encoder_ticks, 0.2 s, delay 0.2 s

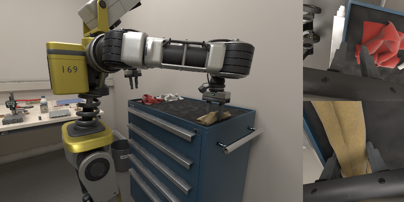R joints 82 47 -88 88 -95 86 -141, 493 -252 408, 0 0 -100, -4 100 0, 44. L joints 97 74 -89 128 -88 92 -36, 352 283 506, 9 1 -100, 100 0 9, 25. Torso joints 485. Base. Camera -117 -626 614, 55 81 -20, 83 -56 0
2977,2583,1043,3051,962,3021,443,44,3152,2891,1040,3506,1048,3099,1640,25,485,0,0,2048

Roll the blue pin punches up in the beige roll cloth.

2980,2539,1046,2979,964,3022,415,39,3152,2891,1040,3505,1048,3099,1639,25,485,0,0,2048
